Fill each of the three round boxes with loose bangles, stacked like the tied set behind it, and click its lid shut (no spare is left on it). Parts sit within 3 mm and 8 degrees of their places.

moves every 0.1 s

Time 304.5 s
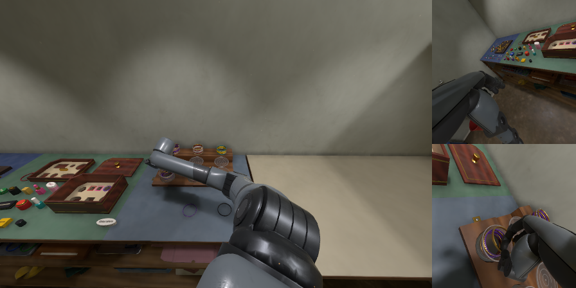C533 R433644400515599494450513586000t517539607i524552609m506545564r486543557e518604341 L361567232500600500587500451096t517513622i529394623m506393625r482393621e420529138 E440533

R499504500507500498500
R499506499506500499500
R499508499
R500508500
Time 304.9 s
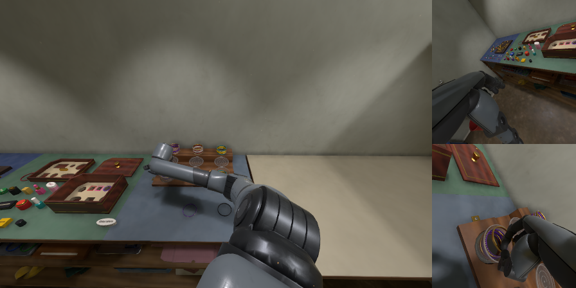C533 R432646401517599502450506586000t517539607i524552609m506545564r486543557e518605340 L361567232500600500587500451096t517513622i529394623m506393625r482393621e420529138 E440533

R501507500501500500500
R500505500
R500502500t502504498
R500499500t501501499i500499499
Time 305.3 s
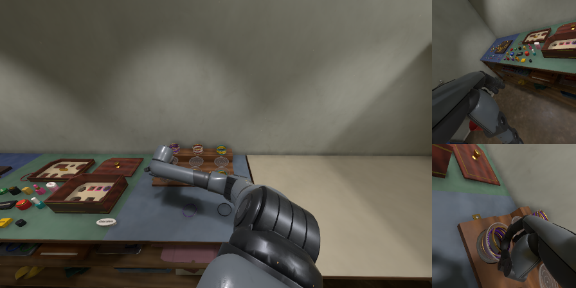C533 R432649401517599503450506586000t517538607i524552609m506545564r486543557e519605340 L361567232500600500587500451096t517513622i529394623m506393625r482393621e420529138 E440533

Rt500499500i500501500
Rt500498500i500502500
Ri500503500
Rt500493500i501508500m500499505r500499504
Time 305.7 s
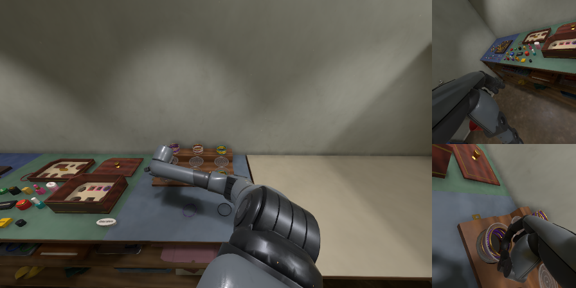C533 R432648401517599503450506586000t517537607i525554609m506545564r486543557e519605340 L361567232500600500587500451096t517513622i529394623m506393625r482393621e420529138 E440533

Rt500495500m500498507r500498506
Rm500499507r500498507
Rm500500506r500499505
Rr500500504
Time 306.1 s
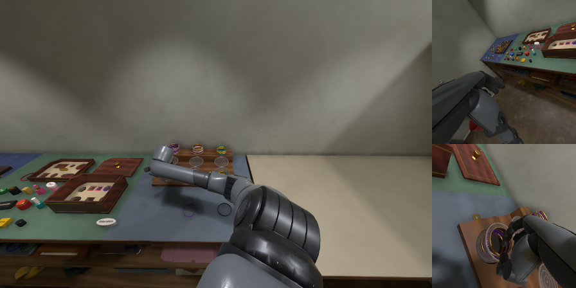C533 R432648401517599503450506586003t517532607i525561609m506543572r487540564e519605340 L361567232500600500587500451096t517513622i529394623m506393625r482393621e420529138 E440533

hold
R500498500m500500501
R500496500
R500495500m500500501
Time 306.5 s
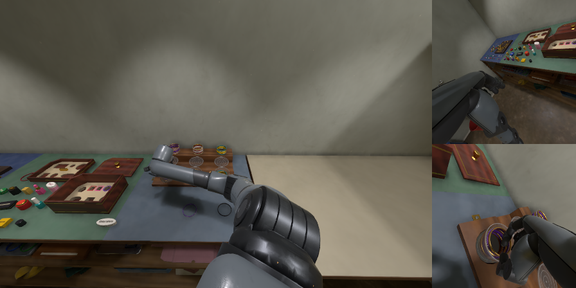C533 R432648401517599503450506587004t517532607i525561609m506543574r487541566e519605340 L361567232500600500587500451096t517513622i529394623m506393625r482393621e420529138 E440533

R500496500
hold
R500499500
hold
hold
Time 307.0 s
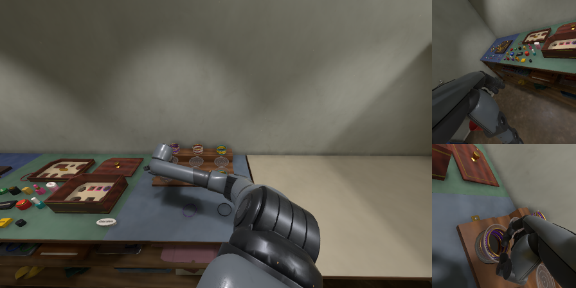C533 R432647401517599503450506586004t517532607i525561609m506543575r487541566e519605340 L361567232500600500587500451096t517513622i529394623m506393625r482393621e420529138 E440533

R501496500
R501491502
R502487510
R503484520501499502500
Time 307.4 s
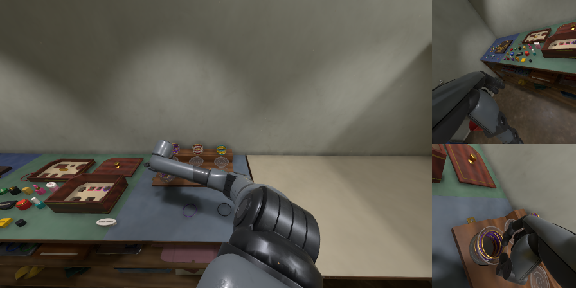C533 R433642404516599503450505586004t517532607i525561609m506543575r487541566e518604341 L361567232500600500587500451096t517513622i529394623m506393625r482393621e420529139 E440533

R506484533503497505500
R510485542505495508500
R515486546506495510500e513488508
R518487546506495511500
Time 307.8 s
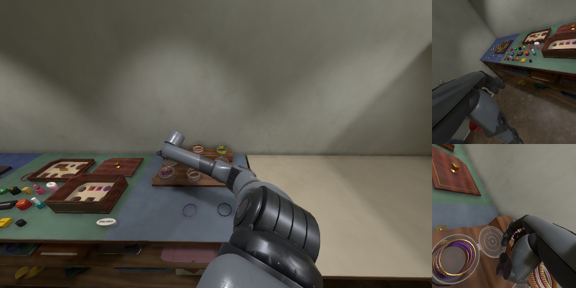C533 R437636422504599511444493583004t517532607i525561609m506543575r487541567e521599344 L361567232500600500587500451096t517513622i529394623m506393625r482393621e420529138 E440533

R522487545506495511500
R527488542506495511500
R534489537506495511500
R540489530507495510500
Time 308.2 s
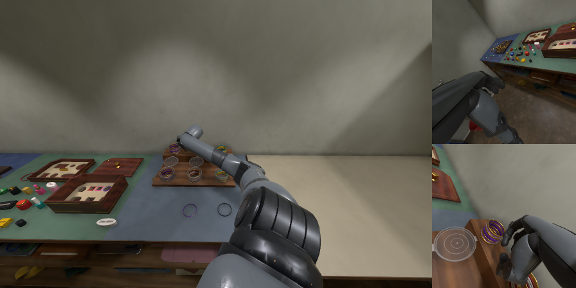C533 R449631440487597518440477577004t517532607i525561609m506543575r487541567e529595346 L361567231500600500587500451096t517513622i529394623m506393625r482393621e420529138 E440533

R546490519507495510500
R550491507506495511500
R551493494506495511500
R549495484506494510500
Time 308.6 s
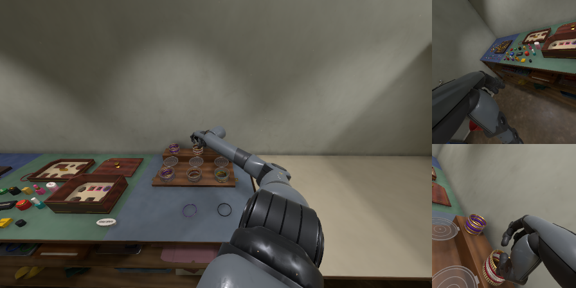C533 R470628442470592526440461569004t517532607i525561609m506543575r487541567e548594342 L361567231500600500587500451096t517513622i529394623m506393625r482393621e420529138 E440533

R547497476506494510500
R543499470505495510500
R540502466505495510500
R538504464505494510500
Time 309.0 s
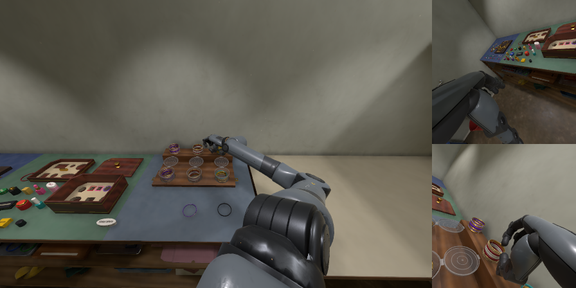C533 R489627430454583531442446560004t517532607i525561609m506543575r487541567e570592328 L361567232500600500587500451096t517513622i529394623m506393625r482393621e420529138 E440533

R535505465505495509500
R530506467504495509500
R522509473503496507500
R513511481502496505500
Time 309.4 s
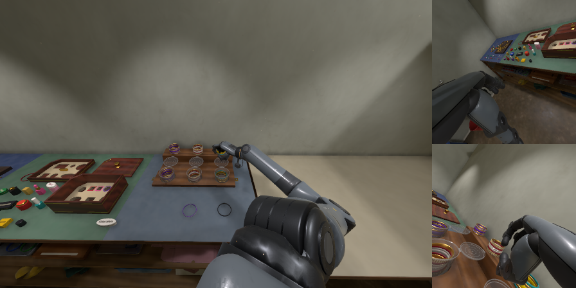C533 R500629417443575533445435553004t517532607i525561609m506543575r487541567e577600311 L361567232500600500587500451096t517513622i529394623m506393625r482393621e420529139 E440533

R505509490501497503500
hold
hold
hold
Ri500501500
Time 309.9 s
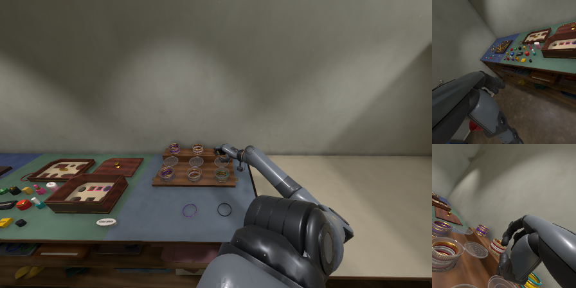C533 R501631416441574533446434552004t517532607i525561609m506543575r487541567e576605307 L361567232500600500587500451096t517513622i529394623m506393625r482393621e420529138 E440533

Rt499495506i501509505m500501505r500500501
Rt498474515i503530509m500513524r500502515
Rt499450511i505550505m500547539r499525541
Rt501441493i505550495m500577527r495562545
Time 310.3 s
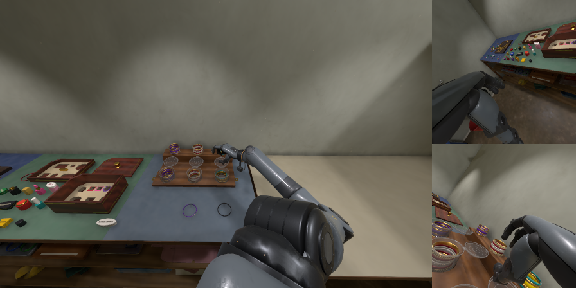C533 R501631416441574532446434552051t515507623i528591618m506557601r487543586e576605307 L361567232500600500587500451096t517513622i529394623m506393625r482393621e420529138 E440533

Rt502458486i504538489m500574506r493586519
Rt501479486i502521490
Rt500493493
Rr499510494
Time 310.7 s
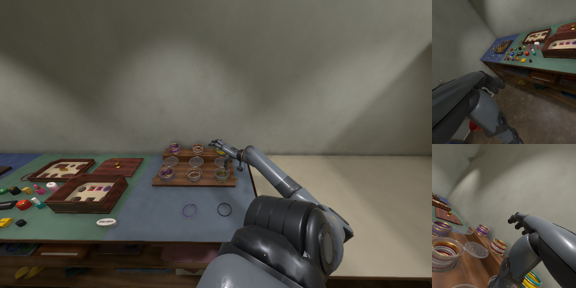C533 R501631416441574532446434552096t517464608i532629607m506630608r480627606e576605307 L361567232500600500587500451096t517513622i529394623m506393625r482393621e420529138 E440533

hold
Re503496501
Rt500499499e509487504
Re513478508
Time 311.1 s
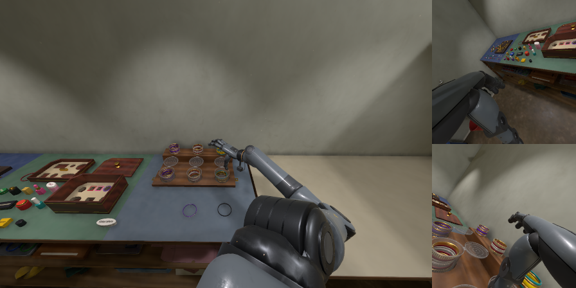C533 R501631416441574533446434552096t517464607i532630606m506631607r479631604e578602308 L361567232500600500587500451096t517513622i529394623m506393625r482393621e420529138 E440533

Re513475510
R500500500e511476510
Re509478509
R500500500e507481507
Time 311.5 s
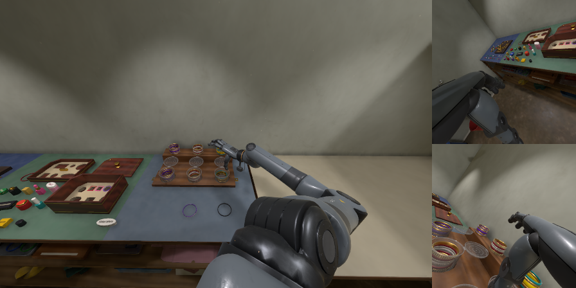C533 R501631416441574533446434552096t517464607i532630606m506631607r479631604e582592312 L361567232500600500587500451096t517513622i529394623m506393625r482393621e420529138 E440533

Re503489505
hold
hold
R495503499501500502500t500501501i500498501m500499501r500498501
